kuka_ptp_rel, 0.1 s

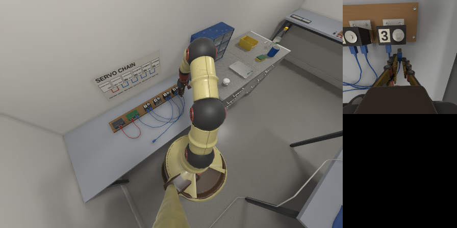R joints 30 25 36 82 0 35 -35, 545 -298 868, 1 0 -100, 7 -100 0, 14. Torso joints 255. Base. Camera 32 152 1728, 39 -26 -88, -55 -84 0

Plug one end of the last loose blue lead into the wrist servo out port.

PTP_REL {A1 -0.17, A2 0.45, A3 -0.23, A4 -0.54, A5 0.00, A6 0.37, A7 -0.08}
GRIP(0.0)
